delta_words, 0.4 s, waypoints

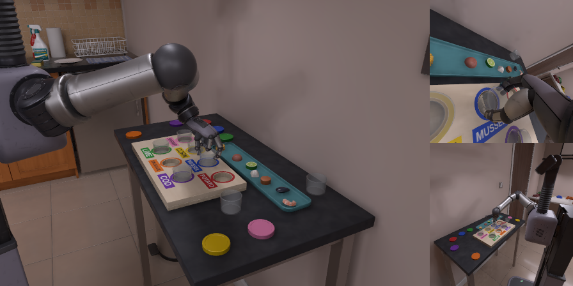R -27 420 897, 0 100 0, 90 0 -45, 44, tips 13 9 105, 20 66 105, 5 66 106, -8 36 47. Base. Camera 1336, -1 40 92, 100 2 0

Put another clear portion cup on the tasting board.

R left 1 up 9 open 8t500495500i500505500m500505500r500500500 B500500500
